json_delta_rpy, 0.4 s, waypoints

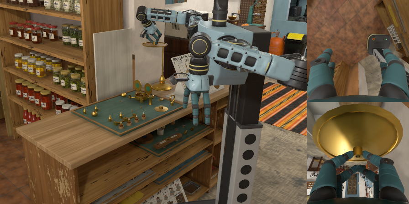R 208 -688 353, -46 -39 -80, 64 -77 1, 14, tips 19 -15 129, 19 15 131, -19 5 126, -19 -5 126. L 263 427 335, 0 0 -100, 0 -100 0, 112, tips 19 66 131, 19 -66 131, -19 -66 131, -19 66 131. Base. Camera 552 1350 751, -15 -92 -37, -99 16 1

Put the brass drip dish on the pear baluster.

{"right": {"position": {"x": -69.4, "y": -73.5, "z": 19.2}, "rotation": {"roll": -0.1, "pitch": -0.4, "yaw": -17.0}, "grip": 0.00, "thumb": {"thumb_x": -1.1, "thumb_y": 26.6, "thumb_z": -14.7}, "index": {"index_x": -1.0, "index_y": -41.7, "index_z": -30.0}, "middle": {"middle_x": 0.0, "middle_y": -27.9, "middle_z": -20.2}, "ring": {"ring_x": 0.0, "ring_y": 27.4, "ring_z": -21.1}}, "left": {"position": {"x": -0.3, "y": 0.4, "z": 0.2}, "rotation": {"roll": 0.0, "pitch": -0.1, "yaw": 0.0}}}
